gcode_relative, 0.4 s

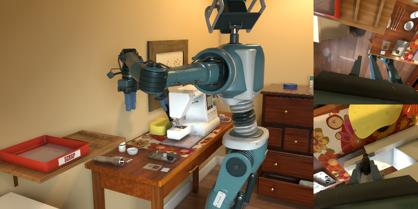R 519 -301 947, -29 -15 -94, -8 -98 18, 25. L 358 328 1095, 1 0 -100, 1 -100 0, 24. Base. Camera -365 1397 1382, 48 -85 -21, -87 -49 -2

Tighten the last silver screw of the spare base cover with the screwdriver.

T1 G91 G1 X-0.4 Y-1.4 Z0.9 A-9.6 B-11.6 C-43.9 S0.3
T2 G91 G1 X0.0 Y0.0 Z0.0 A0.0 B0.0 C0.0 S24.8
